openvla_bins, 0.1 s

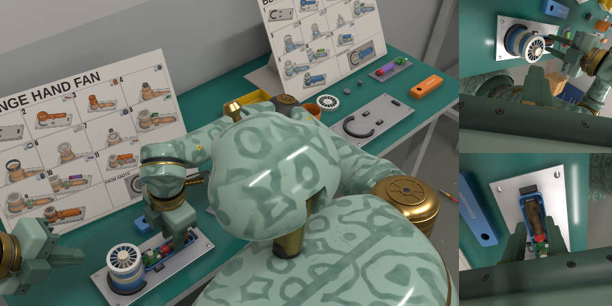R -112 168 979, 0 71 70, 64 54 -55, 28. L -254 171 813, 54 18 82, 55 -82 -18, 0. Base. Camera 848, 0 -71 -70

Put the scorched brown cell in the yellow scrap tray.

128 128 129 128 128 128 65 128 128 128 128 128 128 1 128 128 128
